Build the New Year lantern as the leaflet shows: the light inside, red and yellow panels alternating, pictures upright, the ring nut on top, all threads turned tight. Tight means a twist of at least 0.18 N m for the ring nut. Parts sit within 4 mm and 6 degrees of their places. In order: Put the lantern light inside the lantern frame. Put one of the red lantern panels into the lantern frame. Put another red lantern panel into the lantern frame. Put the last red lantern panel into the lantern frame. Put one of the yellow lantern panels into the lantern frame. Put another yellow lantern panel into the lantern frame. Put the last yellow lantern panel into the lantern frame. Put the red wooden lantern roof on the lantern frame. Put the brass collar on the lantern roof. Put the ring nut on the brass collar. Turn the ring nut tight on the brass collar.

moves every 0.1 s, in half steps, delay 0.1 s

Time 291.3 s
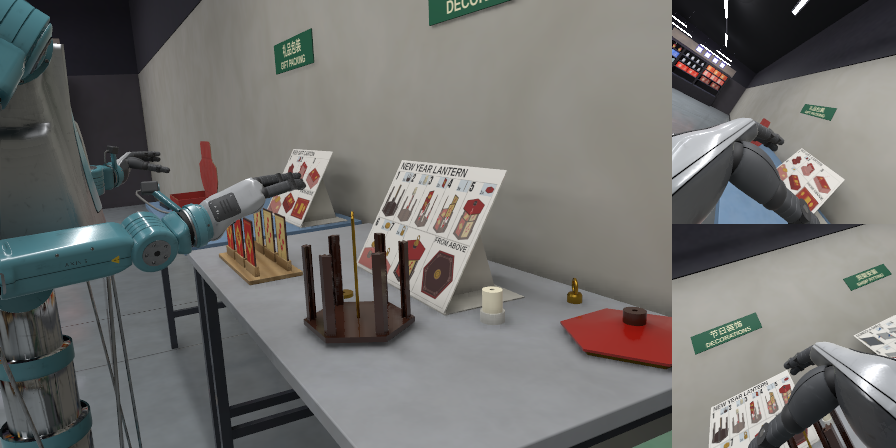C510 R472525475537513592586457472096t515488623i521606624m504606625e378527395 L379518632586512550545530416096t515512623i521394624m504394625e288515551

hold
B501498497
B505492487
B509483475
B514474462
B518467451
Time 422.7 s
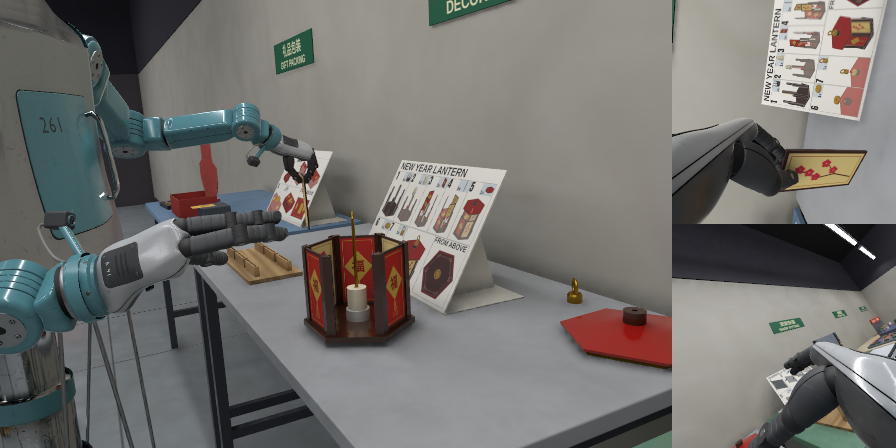C510 R476525387576513563562457434096t515488623i521606624m504606625e354527362 L482531598507580560401513494001t515462624i521446626m504445626e381496568

L556462409498530498500
L554462409500530498500
L552460409500530498500
L550460405500532498500
L546458405500534498500
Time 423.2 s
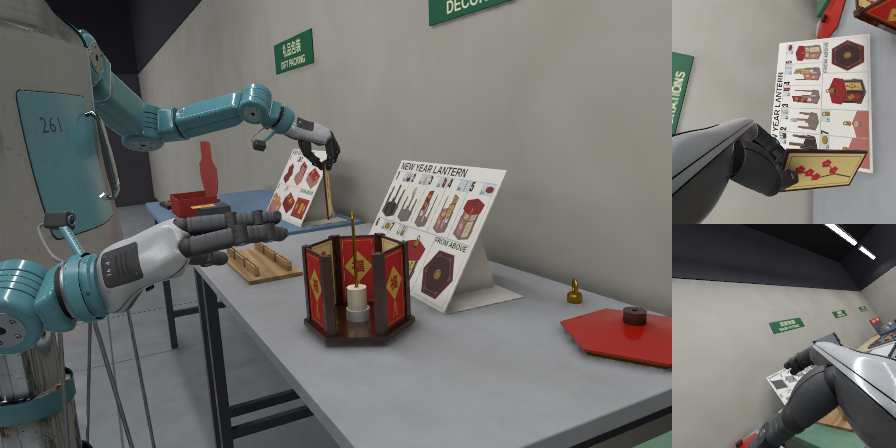C510 R476525387576513563562457434096t515488623i521606624m504606625e354527362 L498520571525580555404514523001t515462624i521446626m504445626e394493570

L542458403500534498500
L540458401500534498500
L538460401502534500500
L534458401502536500500
L530458399500536500500
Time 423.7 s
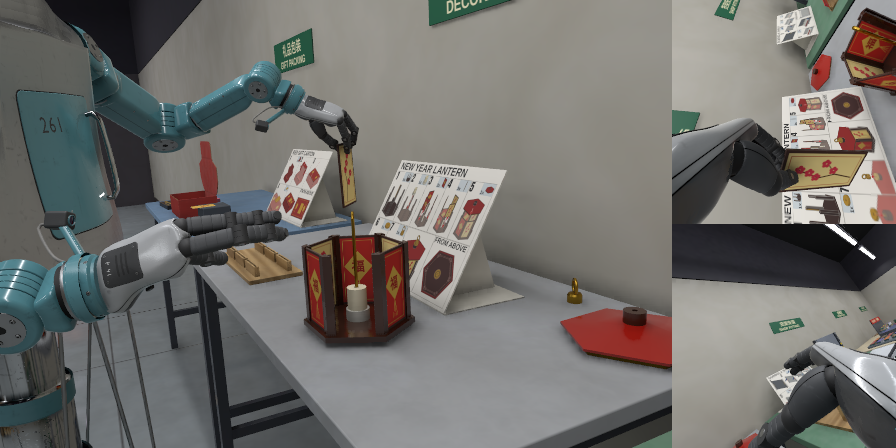C510 R476525387576513563562457434096t515488623i521606624m504606625e354527362 L507510548539579547414514549001t515462624i521446626m504445626e404495567

L526460397500538500500
L522462398500538500500
L518462398500540500500
L512464398500540500500
L508466398502540502500
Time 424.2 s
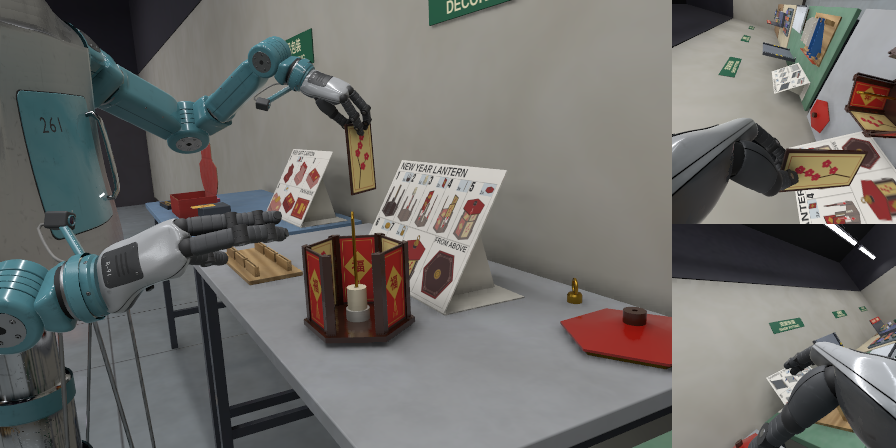C510 R476525387576513563562457434096t515488623i521606624m504606625e354527362 L514500520553579532435513575001t515462624i521446626m504445626e419495560

L502472398502540502500
L498478400500540502500
L492486404500540502500
L488492406500540502500
L482502410500540502500
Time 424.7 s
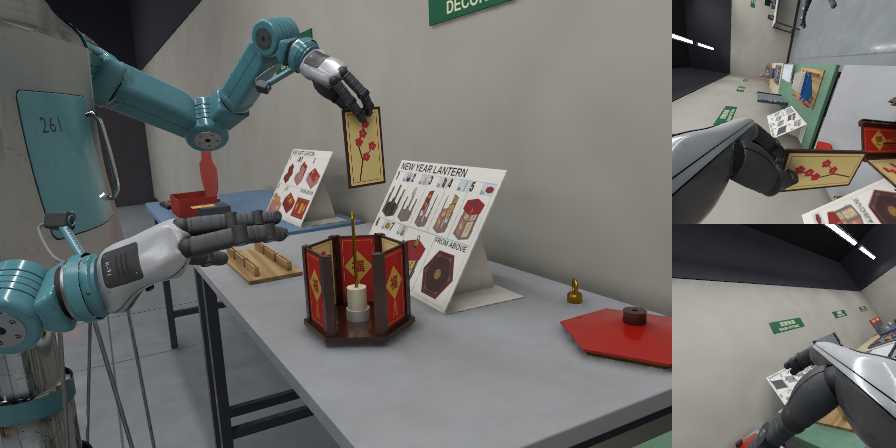C510 R476525387576513563562457434096t515488623i521606624m504606625e354527362 L513494493560579513466511593001t515462624i521446626m504445626e432494552

L476516414500540502500
L473534427500540502500
L473552438498540502500
L477572454498538502500
L481584466500534502500
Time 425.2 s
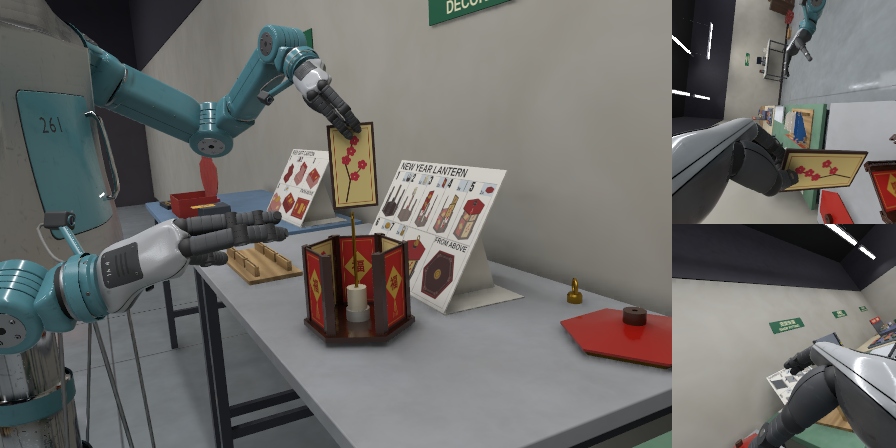C510 R476525387576513563562457434096t515488623i521606624m504606625e354527362 L507502473559580491501511599001t515462624i521446626m504445626e436497545

L488576482500522502500
L494558494500512502500
L498532500
L500512500500502500500
hold
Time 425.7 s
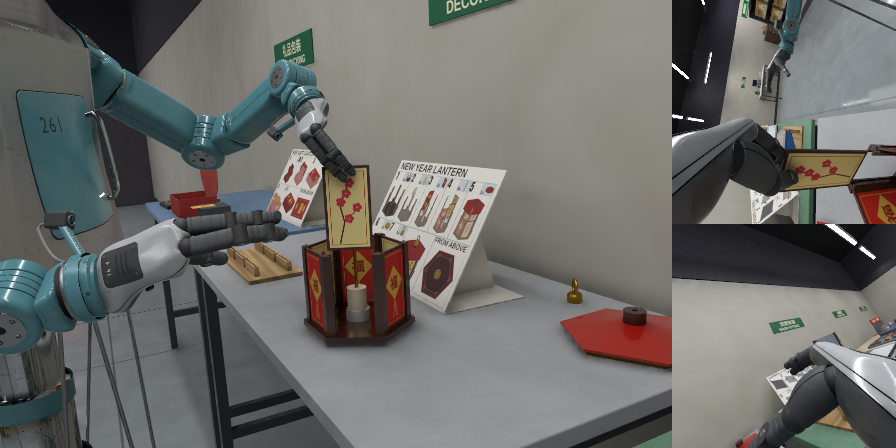C510 R476525387576513563562457434096t515488623i521606624m504606625e354527362 L504517469556581482515511598001t515462624i521446626m504445626e433504543

hold
hold
hold
hold
hold
L500504500
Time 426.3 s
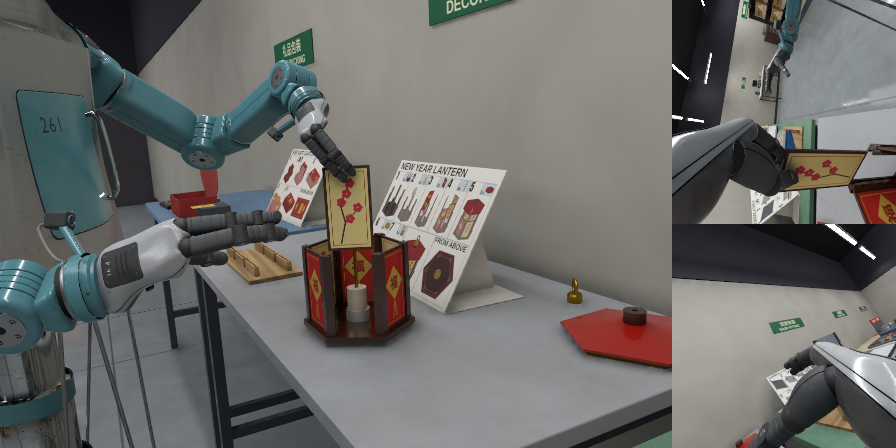C510 R476525387576513563562457434096t515488623i521606624m504606625e354527362 L504517469556581482516511598001t515462624i521446626m504445626e433504543

L500510502498502500500
L500510502
L500506502
L498506500
L498508500
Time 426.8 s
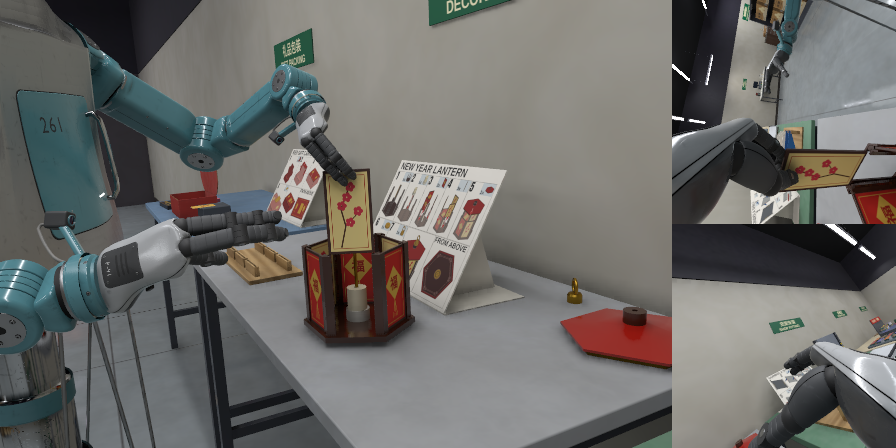C510 R476525387576513563562457434096t515488623i521606624m504606625e354527362 L504519470556581481517512598001t515462624i521446626m504445626e432505543

L500510500
L500510500
hold
L500502500
hold
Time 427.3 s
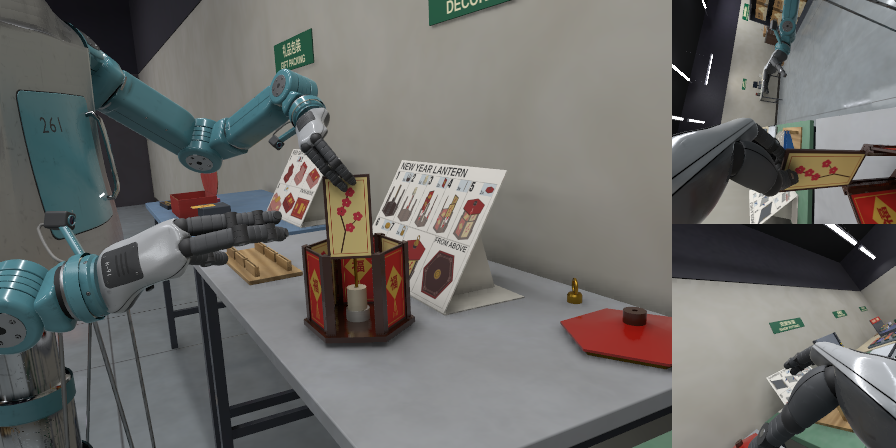C510 R476525387576513563562457434096t515488623i521606624m504606625e354527362 L504521470556581481516511598001t515462624i521446626m504445626e431505543

hold
hold
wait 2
L500516500
L500534500
L500552500
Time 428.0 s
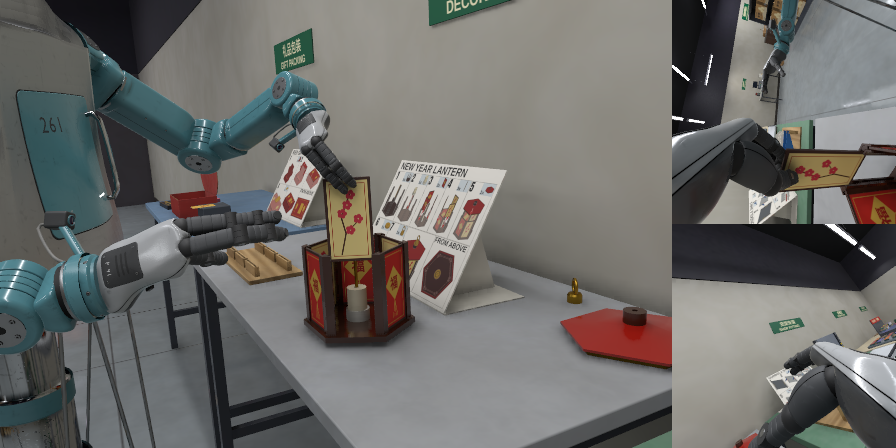C510 R476525387576513563562457434096t515488623i521606624m504606625e354526362 L504523470556581481517511598001t515462624i521446626m504445626e431506543

L500564500
L500572498
L500572498
L500572500
L500570502
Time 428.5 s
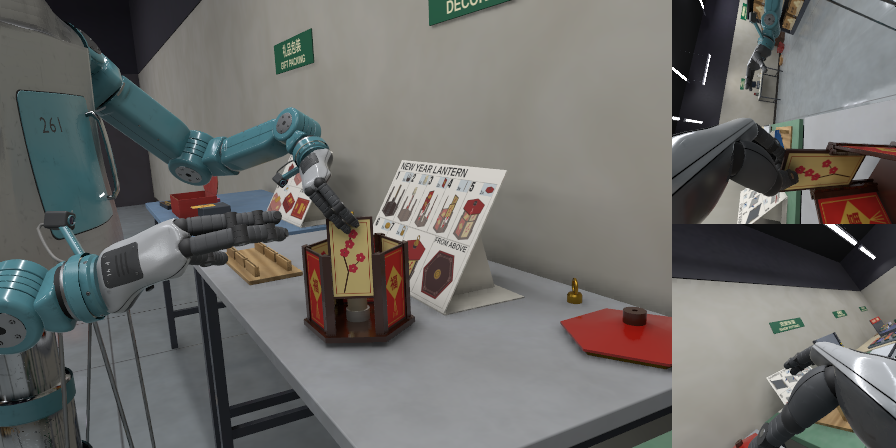C510 R476525387576513563562457434096t515488623i521606624m504606625e354527362 L504540469556581481517512598001t515462624i521446626m504445626e427511541

L500560500
L500550500502502500500
L498538500
L500526500500500502500t501498500
L500512500t500499500i500501500
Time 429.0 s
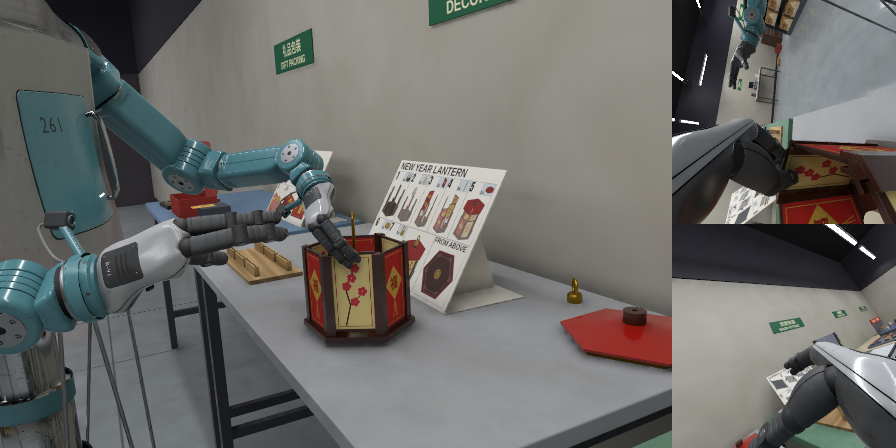C510 R476525387576513563562457434096t515488623i521606624m504606625e354527362 L504554470555581481517511598001t515462624i521446626m504445626e424516538

Lt500501500i500499500m500499500
Li500498500m500498500
Lt500502500i500497500m500497500
Lt500503500i500497500m500497500
Lt500506500i500493500m500493500
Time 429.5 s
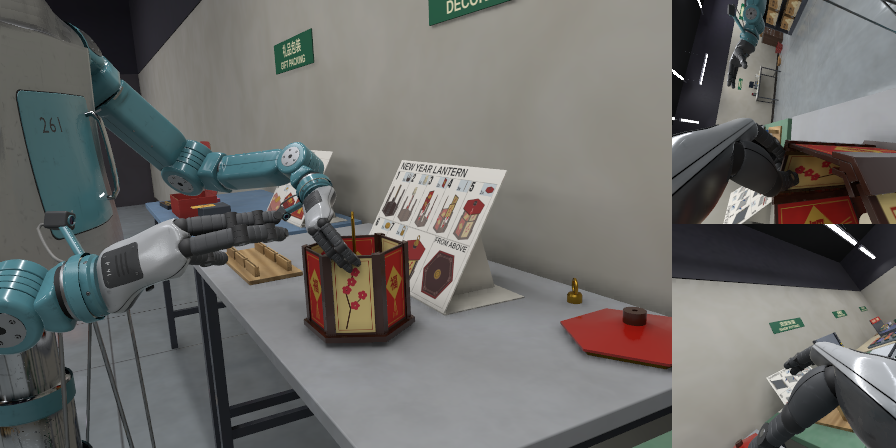C510 R476525387576513563562457434096t515488623i521606624m504606625e354527362 L504555469555581481517511598005t515464624i521444626m504443626e424516538

Lt500507500i500492500m500492500
Lt500505500m500494500
hold
hold
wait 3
L500482500
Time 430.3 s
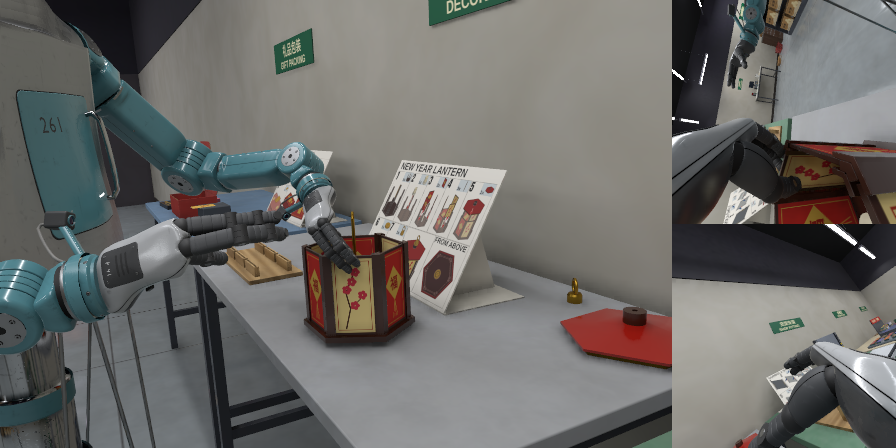C510 R476525387576513563562457434096t515488623i521606624m504606625e354527362 L504554469555581481517511598020t515471624i521436626m504435626e424516538

L498462502
L484442512
L466436525
L445448541
L433464551
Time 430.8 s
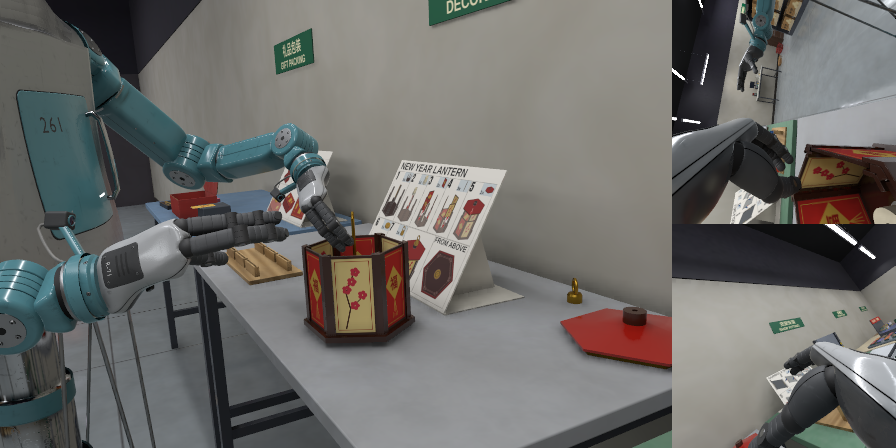C510 R476525387576513563562457434096t515488623i521606624m504606625e354526362 L501544472555581481517511598020t515471624i521436626m504435626e423513543

L441480545
L459488531
L478496514
hold
hold
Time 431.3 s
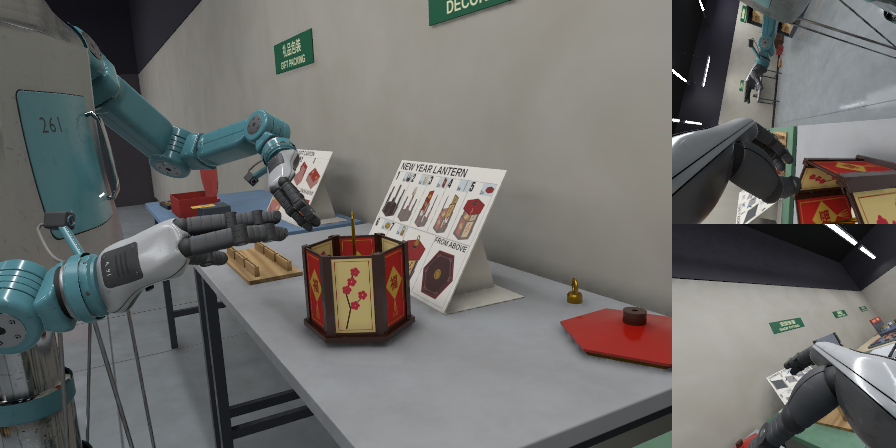C510 R476525387576513563562457434096t515488623i521606624m504606625e354526362 L489538481555581481517511598020t515471624i521436626m504435626e412508555

hold
hold
B501500499
B506498493
B515496480
B526492466
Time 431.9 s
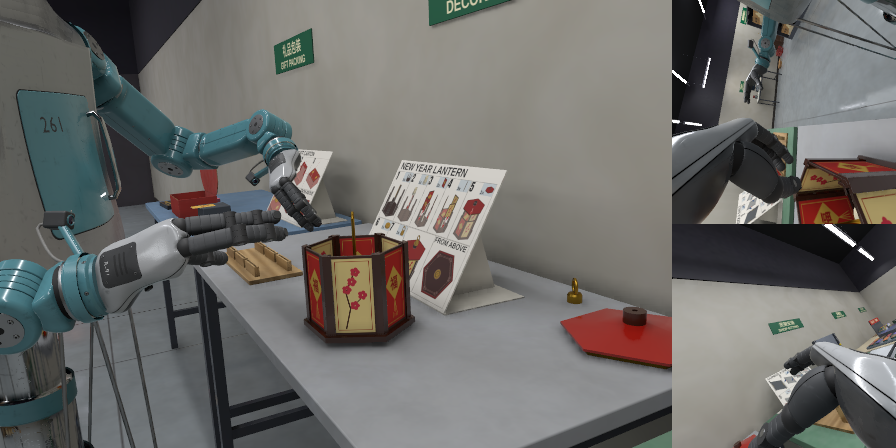C510 R476525386577513562561457433096t515488623i521606624m504606625e355526362 L490538480555581480518511598020t515471624i521436626m504435626e414508555

B536489453
B544486443
B550484435
L500500500 B553482429
B555481427
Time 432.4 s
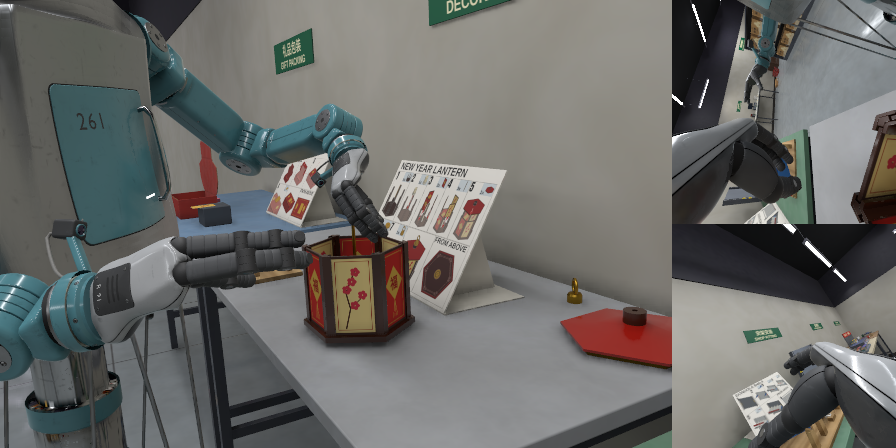C510 R485525359588513545546457422096t515488623i521606624m504606625e361526361 L519538448550581469538511592020t515471624i521436626m504435626e455508540

B554481428
B552482431
B547484437
B540487446
B532490457
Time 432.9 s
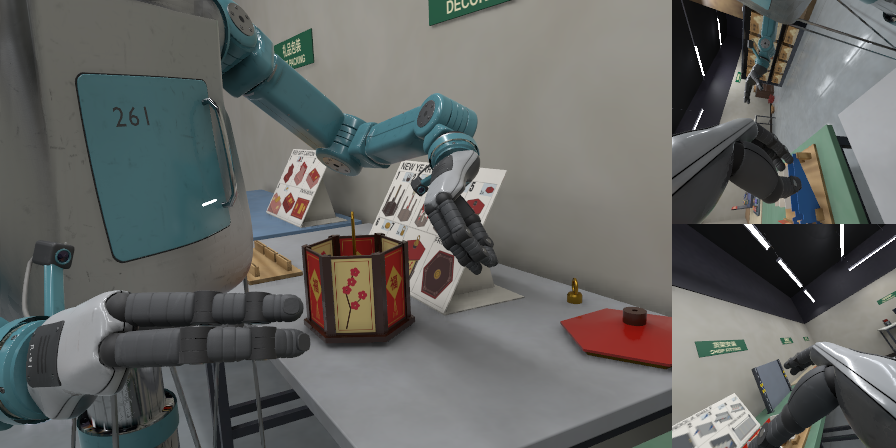C510 R489525323597513521524458413096t515488623i521606624m504606625e369526358 L544539401540581458560511579020t515471624i521436626m504435626e507508505

B523493470
B512497484
hold
hold
hold
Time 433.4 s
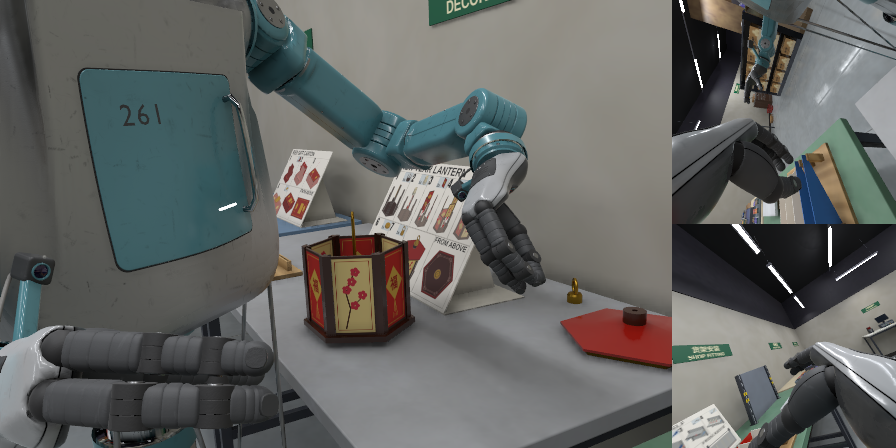C510 R488525313598513513517457411096t515488623i521606624m504606625e371526356 L549538386536581455566511574020t515471624i521436626m504435626e523508489

hold
hold
hold
hold
hold
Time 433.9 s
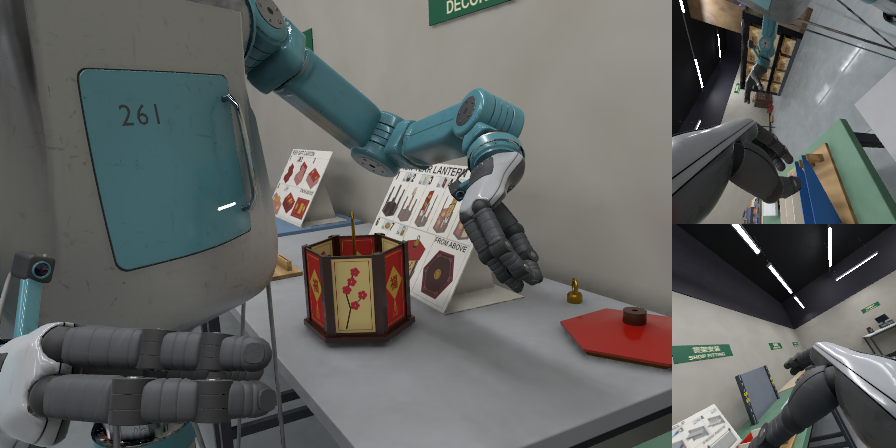C510 R488525314598513513517457411096t515488623i521606624m504606625e371527356 L549538387537581455566511574020t515471624i521436626m504435626e523508490

hold
hold
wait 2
L512492510500496500500t500505500i500496500m500496500
L526488524502492500500t500510500i500490500m500490500
L547500543504482498500t500515500i500485500m500485500
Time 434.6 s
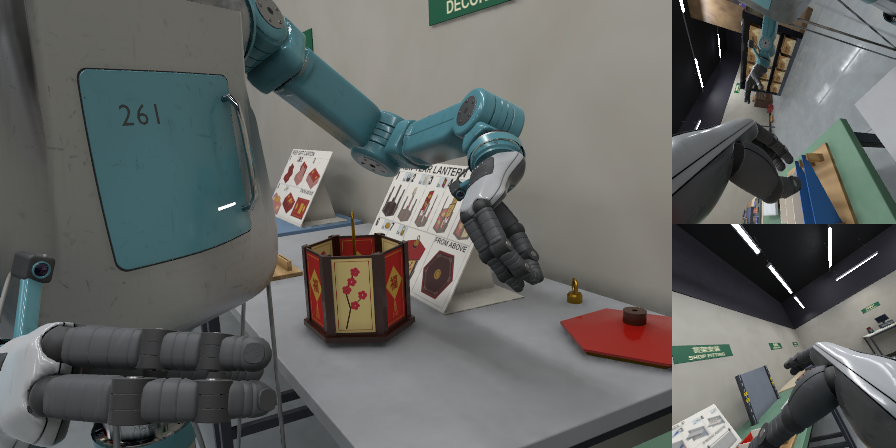C510 R488525313598513513517457411096t515488623i521606624m504606625e371527356 L550537388537581455565511575024t515473624i521434626m504434626e523507491

L563520559506470496500t500516500i500484500m500484500
L573536567506464496500t500512500
L575542569506462496500i500494499
L575544571506462496500
L575544571506462498500
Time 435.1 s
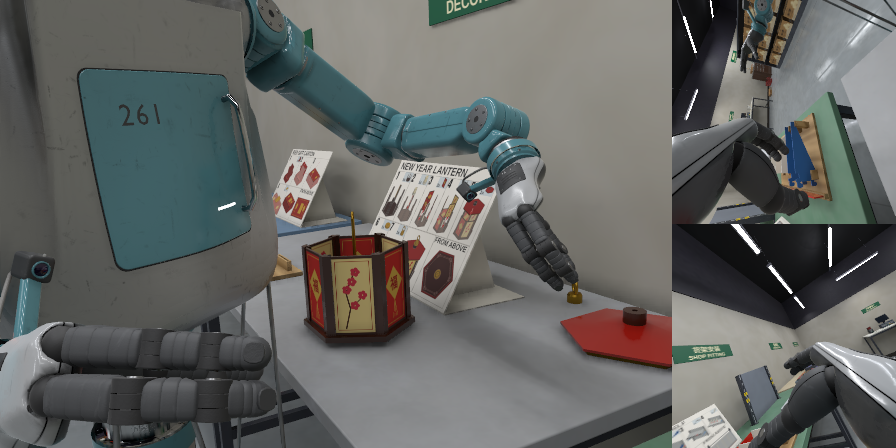C510 R488525313598513513517457411096t515488623i521606624m504606625e371526356 L566543402549582470545506589058t515490624i521417626m504416626e520504498

L575544571504462498500
L573544573504460500500
L573542575504460500500
L571542575502460500500
L571540577502460502500
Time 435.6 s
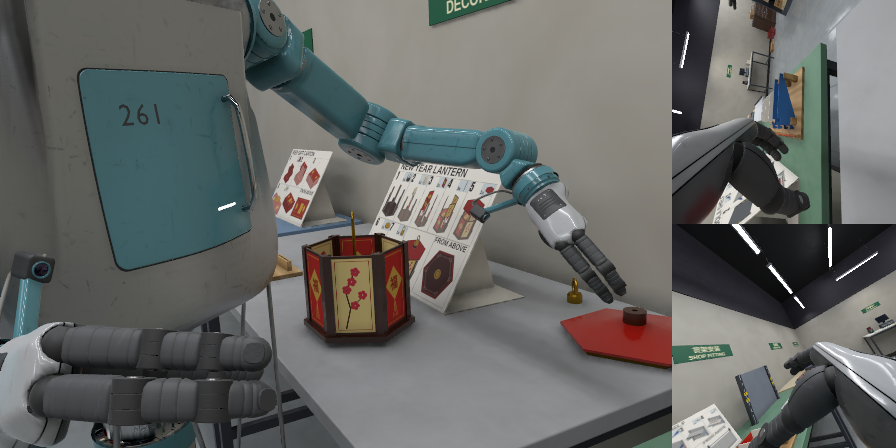C510 R488525313598513513517457411096t515488623i521606624m504606625e371526356 L586554421556582491512503599060t515491624i521416625m504416626e517503502

L569538577502460502500
L569534577502460504500
L570532581502460504500
L568530583500462504500
L561532579500466504500
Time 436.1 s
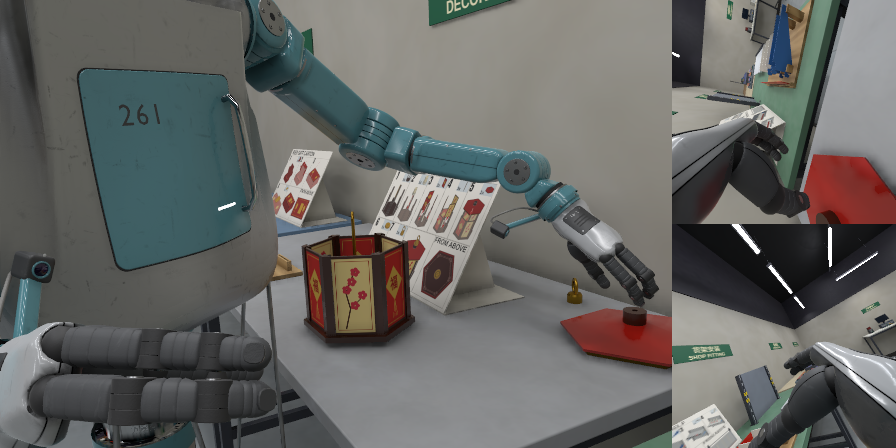C510 R488525313598513513517457411096t515488623i521606624m504606625e371526356 L605564443553584512476501597060t515491624i521416625m504416626e518506499

L547528563500476502500
L529524541502486502500
L514514522
hold
hold
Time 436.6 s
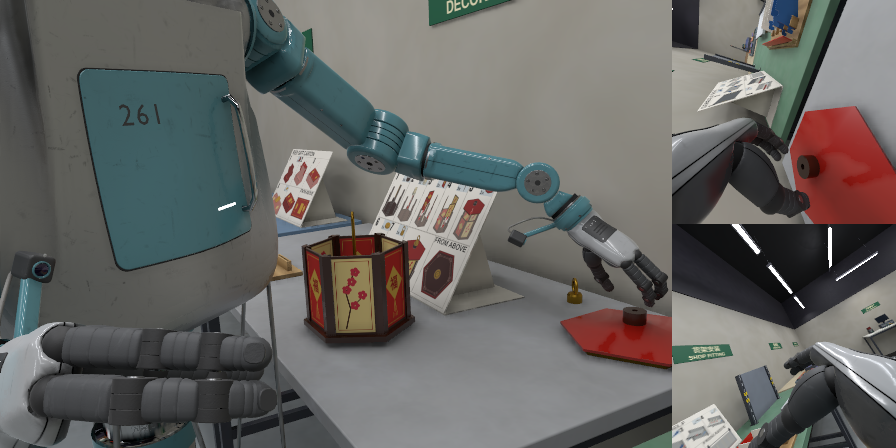C510 R488525313598513513517457411096t515488623i521606624m504606625e371527356 L615571457547585522458500591060t515491624i521416625m504416626e521507494

hold
hold
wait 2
L504508492t500494500i500505500m501505500
L508516484498502500500
L506526486t500494500i500505500m500505500
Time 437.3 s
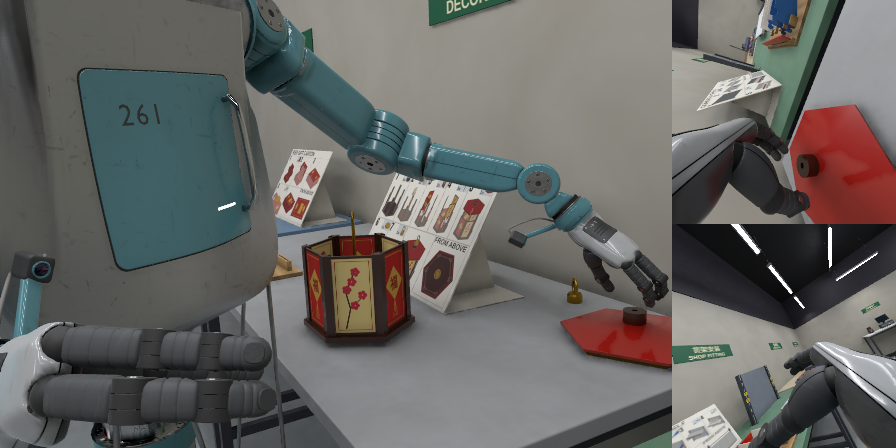C510 R488525313598513513517457411096t515488623i521606624m504606625e371526356 L615571457547585522458500591059t515490624i521416625m504417626e521508493

L502534494i500501500m500501499
L500534500t500494499i500504500m500502499
L500528500t500500499i500501500
L500516500t500495500i500504500m500503500
L500506500t500502500i500500501m500501500
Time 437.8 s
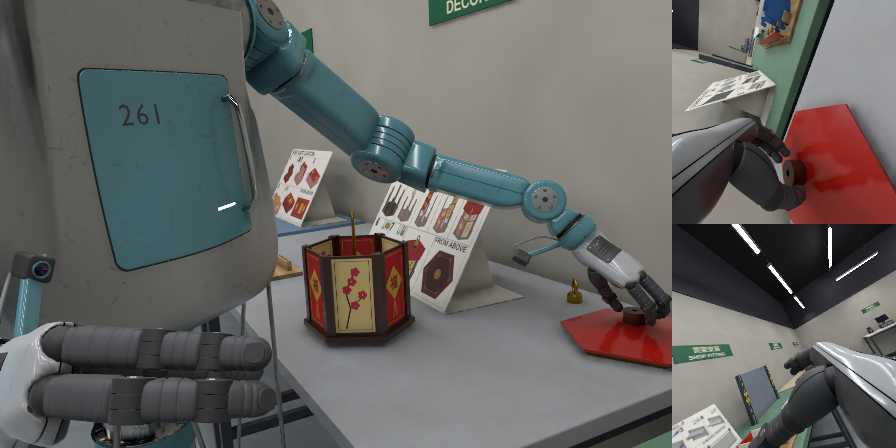C510 R488525313598513513517457411096t515488623i521606624m504606625e371527356 L616579455547586521459500591045t515482624i521422625m504422625e522511486

Li500500501
Lt500499500i500502500m500502500
Lt500496500i500507499m500504500
hold
Lt500496500i500505500m500504500
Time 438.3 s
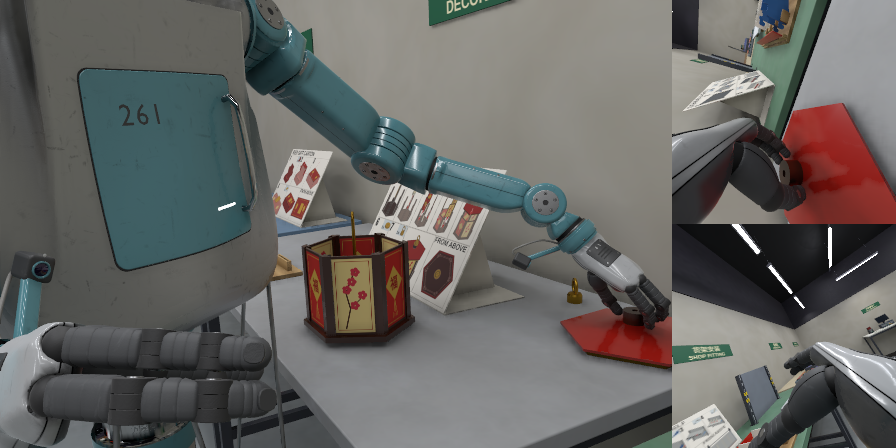C510 R488525313598513513517457411096t515488623i521606624m504606625e371527356 L616580455548585521459500591039t515480624i521427625m504426625e522511486

Lt500497500i500504500m500504500
Lt500497500i500504500m500504500
Lt500497500i500505500m500504500
Lt500501500i500505500m500504500
Li500505500m500504500
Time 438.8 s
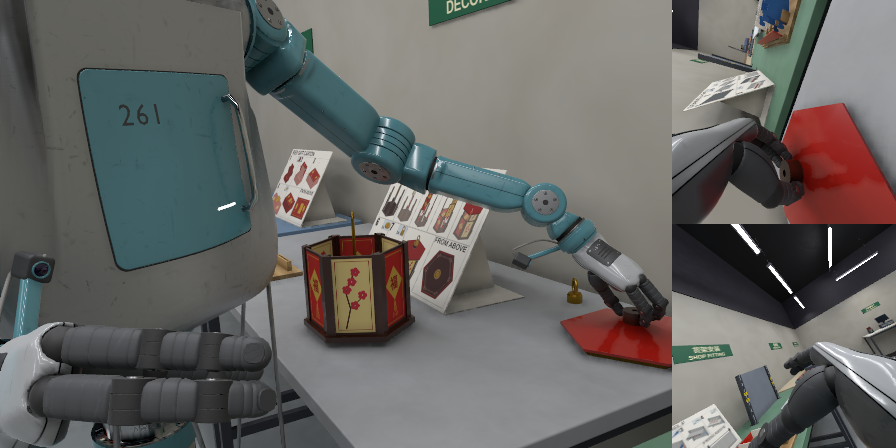C510 R488525313598513513517457411096t515488623i521606624m504606625e371527356 L616580455548585521459500591031t516477624i521432625m504431625e522511486

Li500501500m500504500
Lm500504500
Lm500504500
Lt500496500i500504499m500500499
Lt500491498i500507498m500501499
Lt501486497i500510497m500502498
Lm500503499
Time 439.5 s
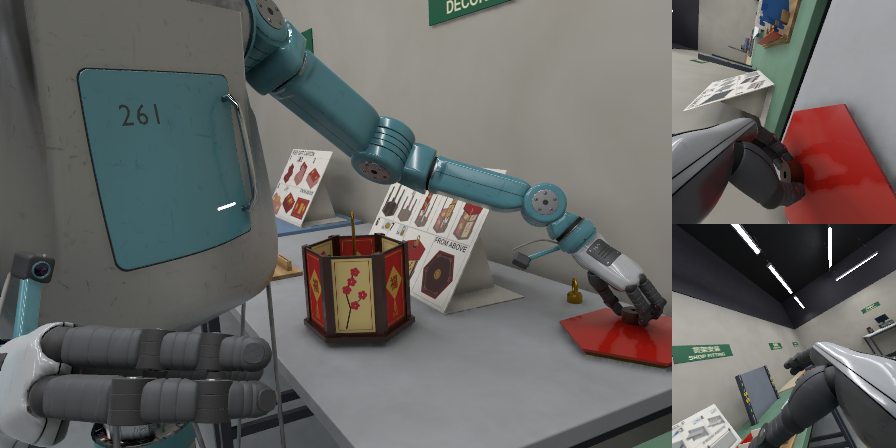C510 R488525313598513513517457411096t515488623i521606624m504606625e371527356 L616580455548585521459501591027t516477624i521436625m504435625e522511486

L500500500i500509498m500504499
L500492500t500488498
L500482500
L502474500t499490498i500507498
L500476498t500493499i500504499m500503499
L500482498t500492499
